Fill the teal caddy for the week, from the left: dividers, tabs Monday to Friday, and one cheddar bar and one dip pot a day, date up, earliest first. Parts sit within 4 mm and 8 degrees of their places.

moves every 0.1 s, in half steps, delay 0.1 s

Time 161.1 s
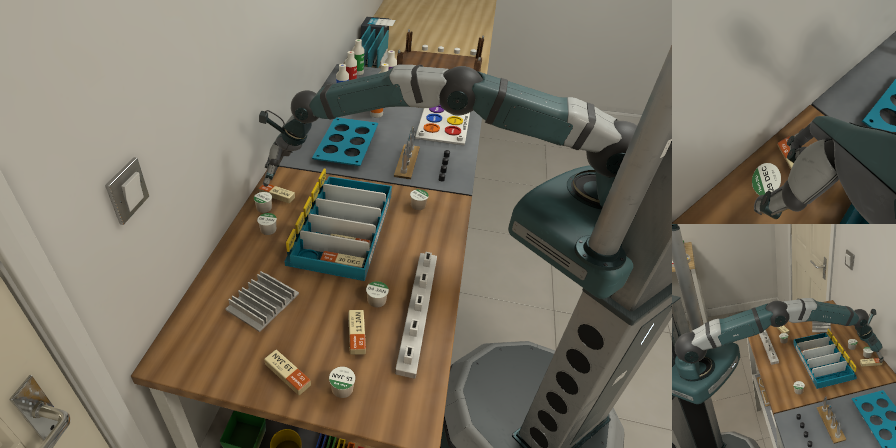C540 R454697524461578451482546587067t516503625i521542564m504627621e565622499

R511506492518468500500
R510508493518466500500
R511508494518466500500
R512508496518468500500
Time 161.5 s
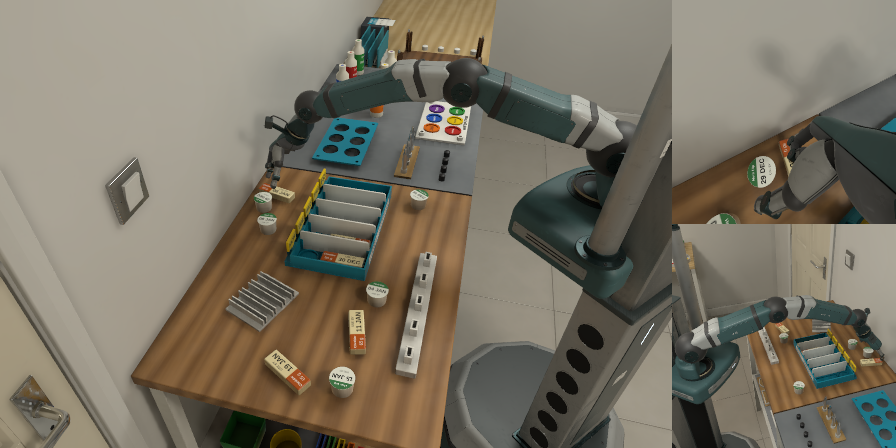C540 R457698523473584453462536585067t516503625i521542564m504627621e566619499

R511508499518468500500
R511506499520468499500
R509506500520468499500
R509506500520468499500
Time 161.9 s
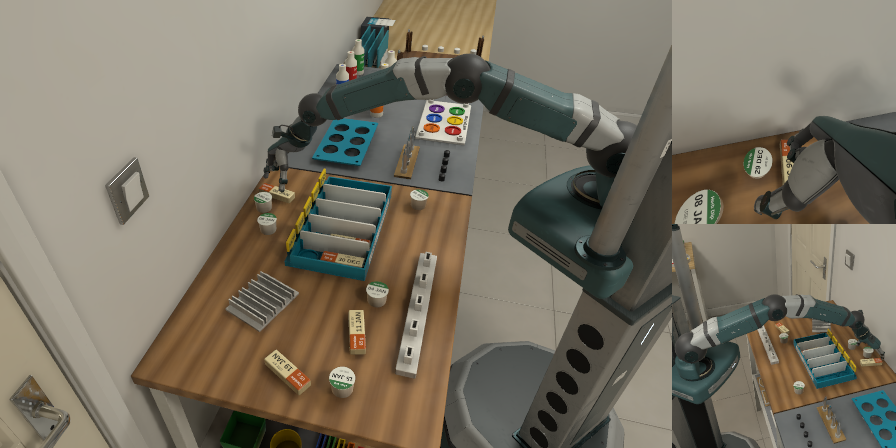C540 R459700523484590460443525578067t516503625i521542564m504627621e567617499

R510510502520468499500
R508508503520468499500
R506506503520468499500
R507506505520468499500
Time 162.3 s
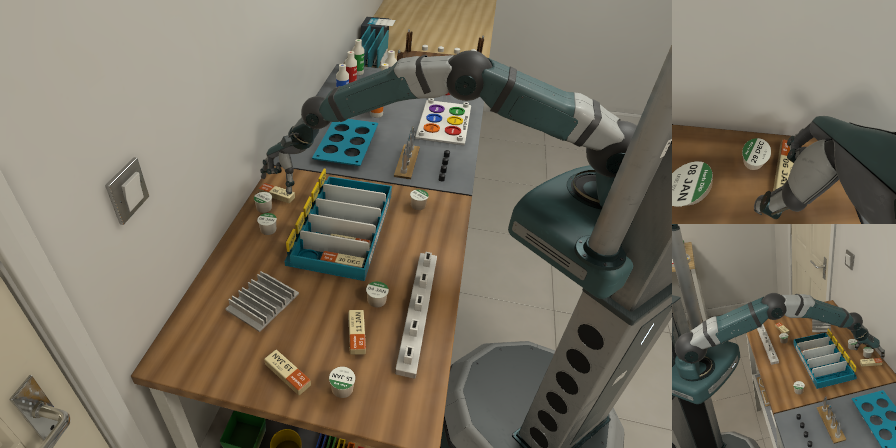C540 R461702524493595470426515566067t516503625i521542564m504627621e567616498

R507506505521470500500
R506506508521470500500
R505504509521470498500
R505506509521468498500
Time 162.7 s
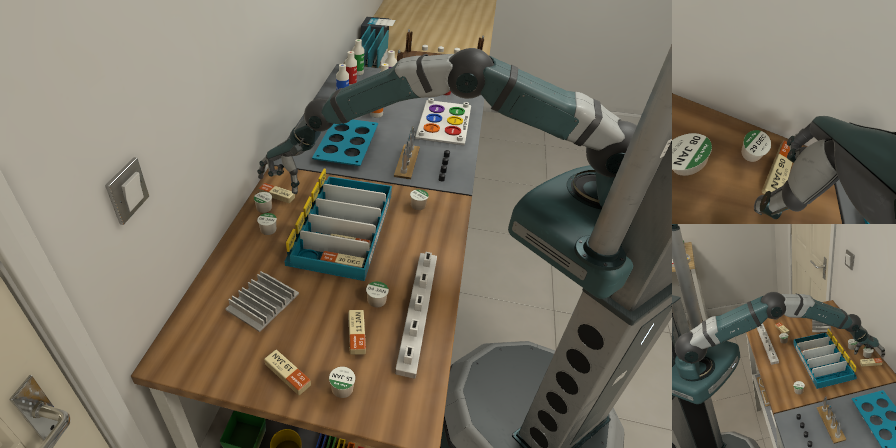C540 R463703526498599484413507550067t516503625i521542564m504627621e568615499

R505506509521470498500
R503504510521470498500
R503502510520474499500
R502502508515478499500
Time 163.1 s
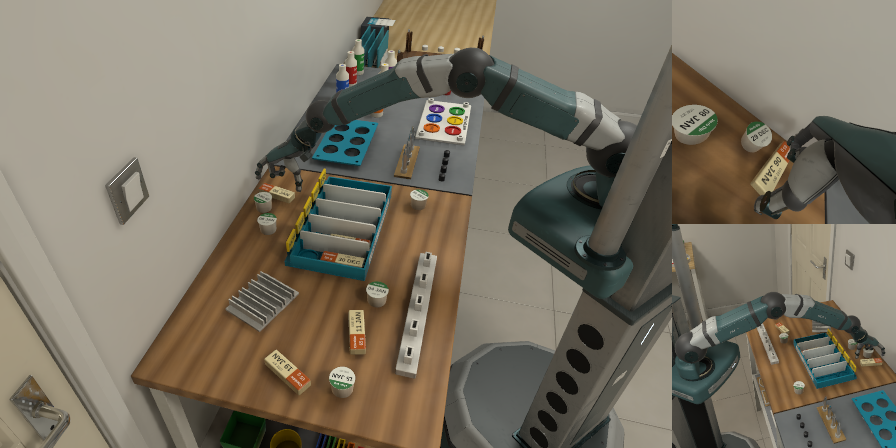C540 R463704528502600500405502530067t516503625i521542564m504627621e568614499

R500502504509488500500
hold
hold
R502498499500500500500
